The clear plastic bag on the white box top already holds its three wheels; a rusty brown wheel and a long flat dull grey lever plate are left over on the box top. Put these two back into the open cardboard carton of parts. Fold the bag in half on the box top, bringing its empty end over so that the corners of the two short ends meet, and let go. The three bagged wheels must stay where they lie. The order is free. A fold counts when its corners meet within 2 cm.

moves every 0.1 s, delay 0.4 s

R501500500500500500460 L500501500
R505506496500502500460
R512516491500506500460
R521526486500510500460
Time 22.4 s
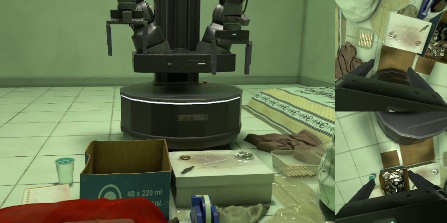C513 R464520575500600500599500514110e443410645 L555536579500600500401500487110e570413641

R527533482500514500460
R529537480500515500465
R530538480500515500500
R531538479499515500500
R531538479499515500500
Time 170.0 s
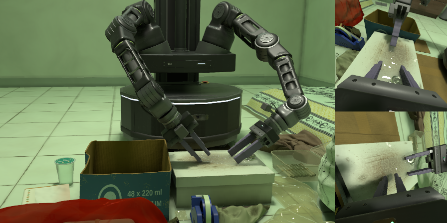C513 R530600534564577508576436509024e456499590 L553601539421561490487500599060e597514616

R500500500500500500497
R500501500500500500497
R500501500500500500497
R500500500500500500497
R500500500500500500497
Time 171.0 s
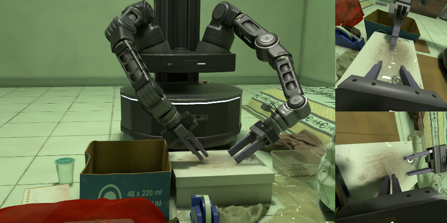C513 R530600534564576508576435510008e456499590 L553601539421561490487500599060e597514616

hold
R500501500500500501507
hold
hold
hold
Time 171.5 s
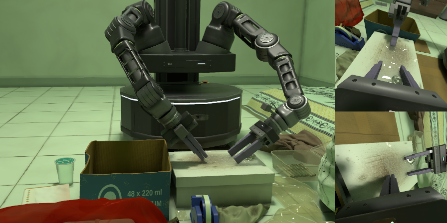C513 R530600534564576508576435510002e456500590 L553601539421561490487500599059e597514616

hold
hold
hold
hold
hold
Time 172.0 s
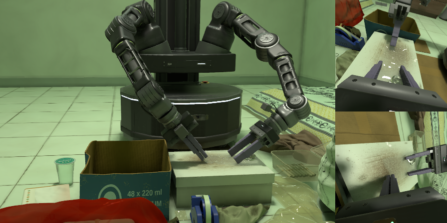C513 R530600534564577508576436510002e456499590 L553601539421561490487500599059e597514616

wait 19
R502490499500500501500e496493499
R505479498500500503500
R509474498499500506500
R513474499499500509500
R516475500499500511500
R518477500499500512500
R519482500499500514500
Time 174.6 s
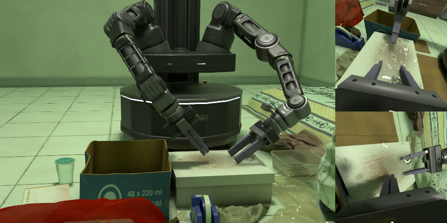C513 R532594533561579507578438510002e455495590 L553601539421561490487500599059e597514616

R519486500498500516500
R518488500498500517500
R516490499498500515500
R510494499498500509500
R503497499499500503500
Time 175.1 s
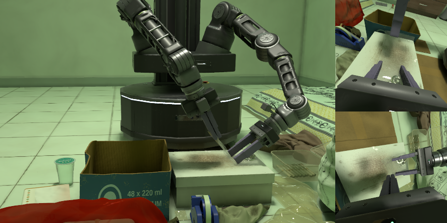C513 R541582534542591506590458511002e467478587 L553601539421561490487500599059e597514616

hold
hold
hold
hold
hold
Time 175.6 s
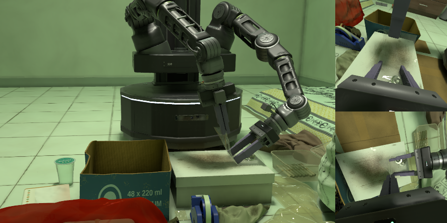C513 R546579534525597503596474512002e484472590 L553601539421561490487500599059e597514616

hold
hold
hold
hold
hold
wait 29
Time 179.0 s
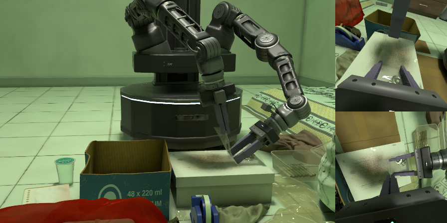C513 R546579534525597503596474512002e484473590 L553601539421561490487500599059e597514616

hold
hold
hold
hold
hold
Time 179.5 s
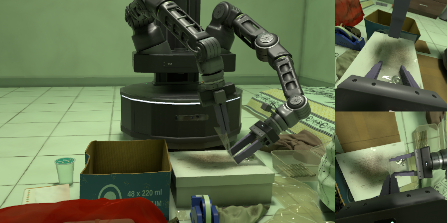C513 R546579534525597503596474512002e484473590 L553601539421561490487500599059e597514616

hold
hold
hold
hold
hold
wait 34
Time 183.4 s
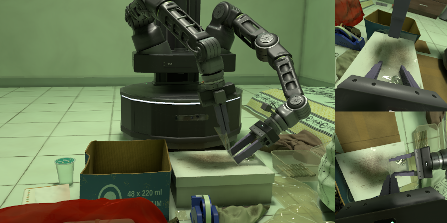C513 R546579534525597503596474512002e484473590 L553601539421561490487500599059e597514616

hold
hold
hold
hold
hold
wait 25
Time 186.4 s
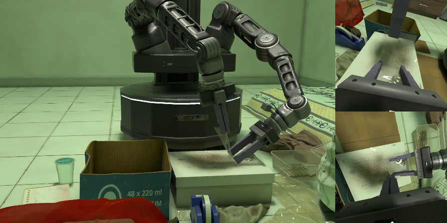C513 R546579534525597503596474512002e484473590 L553601539421561490487500599059e597514616

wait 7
R507499500499503504500
R514499500499507509500
R519500501499509509500
R520502502499510507500
R521505503500511503500
R521507503500510500500
R519508502500509497500
R517507502499508496500
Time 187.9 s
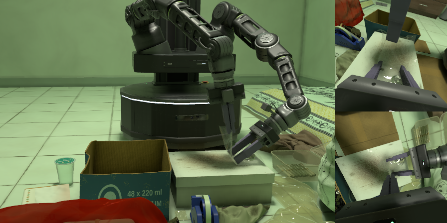C513 R552579534516599501599484504002e493474592 L553601539421561490487500599059e597514616

R510504501
R504501500500501498500
hold
hold
hold
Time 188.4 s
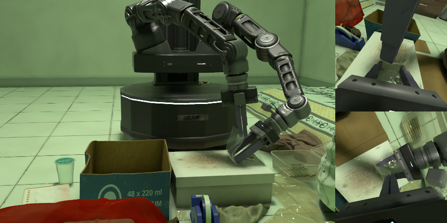C513 R562582536516599498598484486002e501479596 L553601539421561490487500599059e597514616

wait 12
R499501499500500500490
R498502499500500500514
R498501499
hold
hold
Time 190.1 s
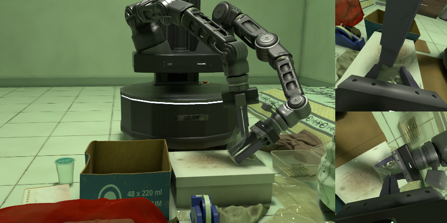C513 R563582536517598497597482485002e501479595 L554601539421561490487500599059e597514616

hold
hold
R500499500500501500500
R498491500502504499500
R495482500504507498536
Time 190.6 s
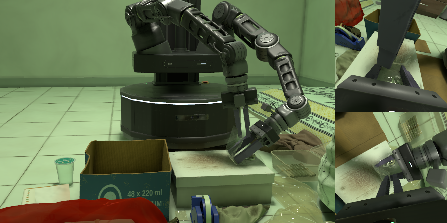C513 R562583536517598497597482485016e501479595 L553601539422561490487500599059e597514616

R492482501506509497500
R490486501507511496500
R488491501508513495500
R486495501508514494500
R486497502508514494500
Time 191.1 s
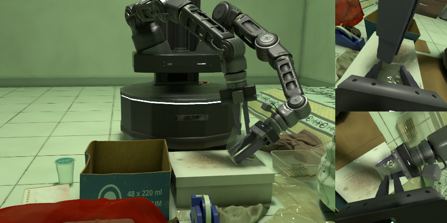C513 R561578535519598499596481479016e499476594 L553601539422561490487500599059e597514616

R486497502509515495500
R487499502509515495500
R488502501509514494500
R490504501508514494500e478505495
R492505501508514495500
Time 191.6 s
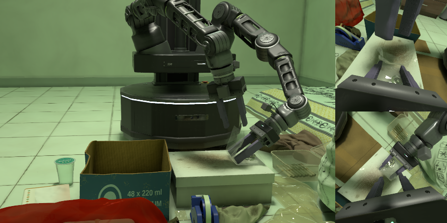C513 R554573536529595507585477453052e489471591 L553601539422561490487500599059e597514616

R494506502508515495500
R495507502509515494500
R495509501509514494500
R496510501508514494500
R497510501508515494500
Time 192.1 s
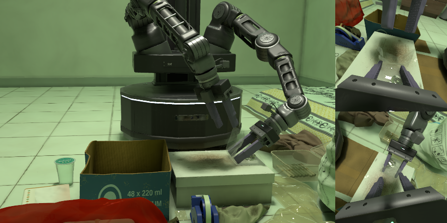C513 R548574537541590512567479428052e478471589 L553601539422561490487500599059e597514616

R497511501508515495500
R497511501508514495500
R497511501508514494500
R496511501508515494500
R496509501508513495500
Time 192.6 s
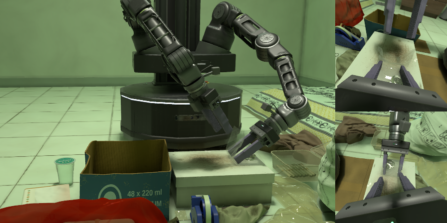C513 R545579537555583513541487410052e470476588 L553601539422561490487500599059e597514616

R498506500505508497500
hold
hold
hold
hold
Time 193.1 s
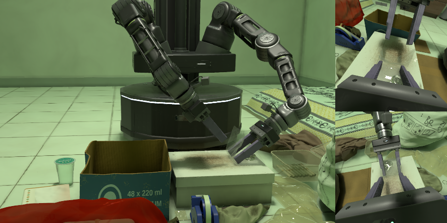C513 R543584538565575509515499401052e463481587 L553601539422561490487500599059e597514616

hold
hold
hold
hold
hold
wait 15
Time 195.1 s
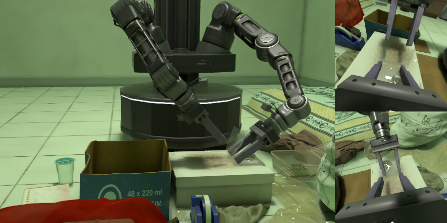C513 R543585538566574508512500401052e462482588 L553601539422561490487500599059e597514616

hold
hold
hold
hold
hold
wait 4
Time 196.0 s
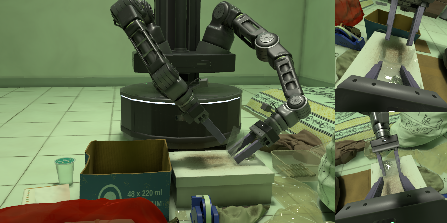C513 R543585538566574508512500401052e462482588 L553601539422561490487500599059e597514616

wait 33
R508499501500500499488
R516498502
R519498503500500499500
R518499503500500498500
R518501502500500498500
R517503502500500498500
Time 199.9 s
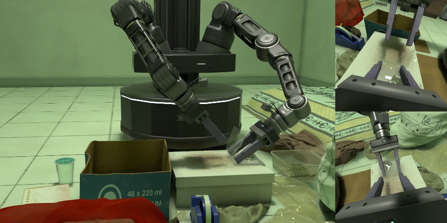C513 R545585538567574508512500401052e462482587 L553601539422561490487500599059e597514616

R516504502
R515505501501500499500
R515507501501500499500
R513507501
R508504501
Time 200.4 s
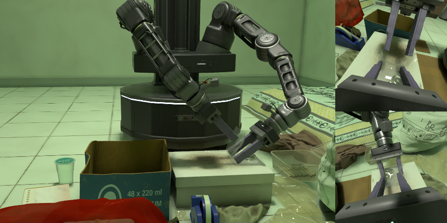C513 R555584540569572509513500401040e467484587 L553601539422561490487500599059e597514616

hold
R500501500
hold
hold
hold
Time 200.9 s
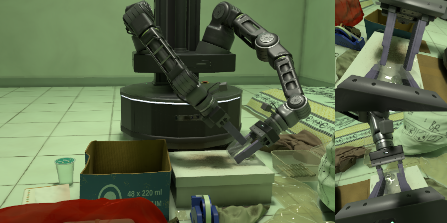C513 R561587540570571509513500401040e473489588 L553601539422561490487500599059e597514616

hold
hold
hold
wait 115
L500501500
L502499501
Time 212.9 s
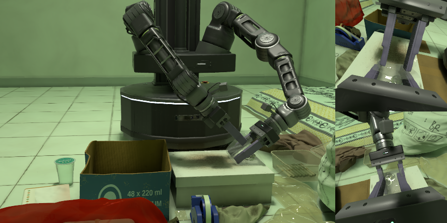C513 R561587540570571509513500401040e473489588 L553601539421561490487500599059e597514616

L508493501
L516487501
L520485502
L521484503
L521483503
L521484502500500500509
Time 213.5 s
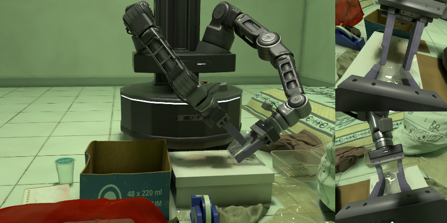C513 R561587540570571509513500401040e473489588 L555600539422562490488500599060e600512616

L520485502
L518486502500501499500
L515491502501501493500
L513496502502500487500
L512497503502500484500
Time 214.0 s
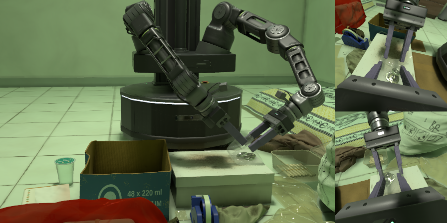C513 R561587540570571509513500401040e473489588 L566591540422562490487500599060e609505619

L512497502502500483500
L512497502502500483500
L513496502502500483500
L513496502502500483500
L512496502502500484500
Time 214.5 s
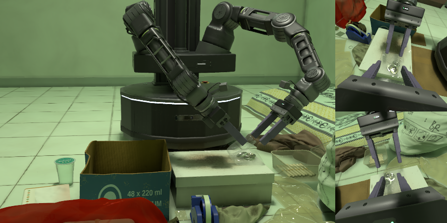C513 R561587540570571509513500401040e473489588 L574586542433574492488500599069e614492619

L508498502501500490500
hold
L500501500
hold
hold
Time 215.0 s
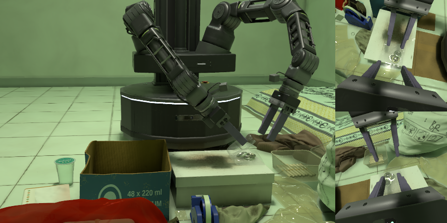C513 R561587540570571509513500401040e473489588 L581584543460591495487500599069e612475617

hold
hold
hold
hold
hold
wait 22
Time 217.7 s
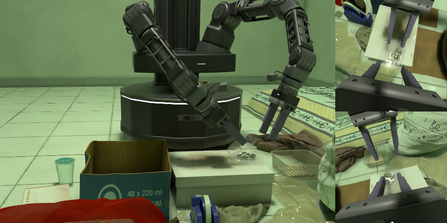C513 R561587540570571509513500401040e473489588 L582584543463593495487500599069e611473616

hold
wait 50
R505505501500500500506
R509511501500500500508
R511512501
R511510500
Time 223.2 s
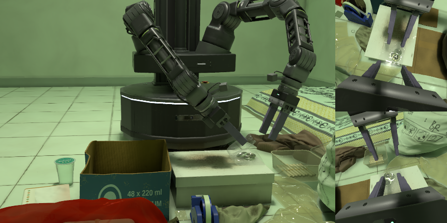C513 R561587540570571509513500401040e473489588 L582584543463593495487500599069e611473616

R510510500
R507510500
R504506500
hold
R500500499
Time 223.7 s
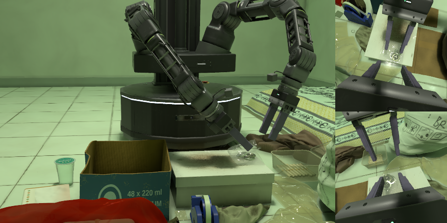C513 R566592541570571509513501401048e477494589 L582584543463593495487500599069e611473616

hold
hold
hold
hold
hold
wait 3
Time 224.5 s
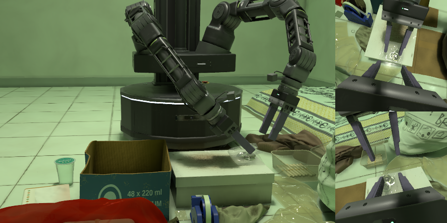C513 R568594541570571509513500401048e480497590 L582584543463593495487500599069e611473616

hold
hold
hold
hold
hold
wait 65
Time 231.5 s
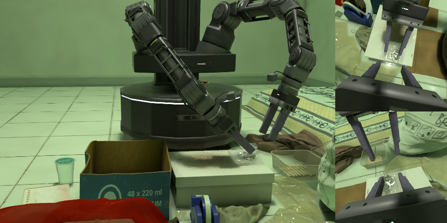C513 R568594541570571509513500401048e480497590 L582584543463593495487500599069e611473616

hold
hold
hold
hold
hold
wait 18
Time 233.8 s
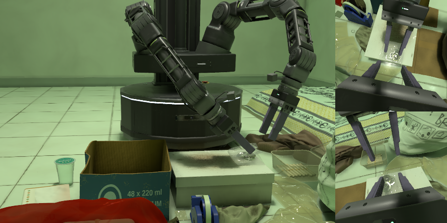C513 R568594541570571509513500401048e480497590 L582584543463593495487500599069e611473616

hold
hold
hold
hold
hold
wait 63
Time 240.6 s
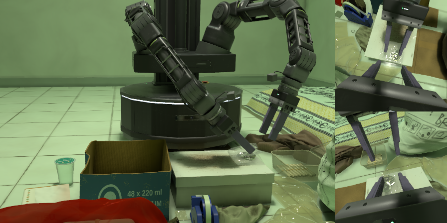C513 R568594541570571509513500401048e480497590 L582584543463593495487500599069e611473616

hold
hold
hold
hold
hold
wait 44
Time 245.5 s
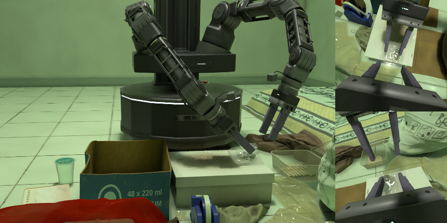C513 R568594541570571509513500401048e480497590 L582584543463593495487500599069e611473616

hold
hold
hold
hold
hold
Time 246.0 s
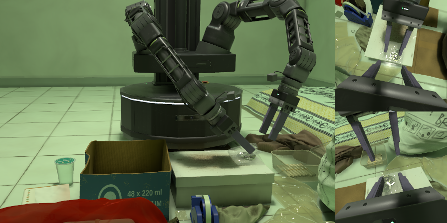C513 R568594541570571509513500401048e480497590 L582584543463593495487500599069e611473616

hold
hold
hold
hold
hold
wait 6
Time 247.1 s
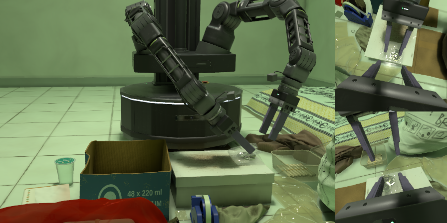C513 R568594541570571509513500401048e480497590 L582584543463593495487500599069e611473616

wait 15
R502502500 L495506500500500501489
R504503500 L490512499500500503500
R505503500 L488514499500500504500
R504503500 L490512499499500503500
R502503500 L494508499
L498503500500500501500
L500500500
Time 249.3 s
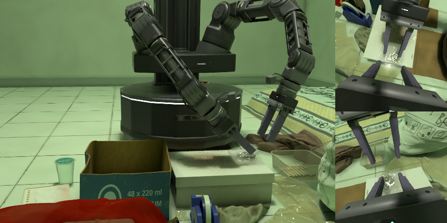C513 R568595541570571509513500401048e481498590 L579586543461592495487500599068e610476616

hold
hold
hold
hold
hold
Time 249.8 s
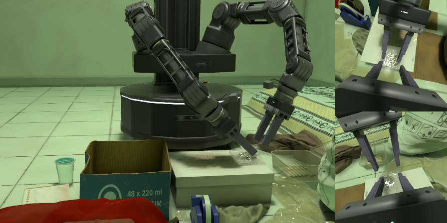C513 R570596541570571509513500401048e482499591 L576590543458591495487500599058e610480615

hold
hold
hold
hold
hold
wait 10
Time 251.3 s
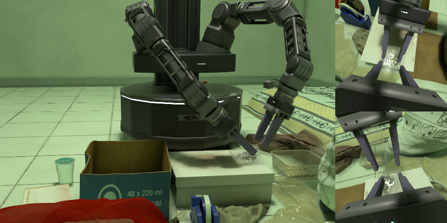C513 R569596541570571509513500401048e482499591 L576589543458591495487500599058e610479615

hold
hold
hold
hold
hold
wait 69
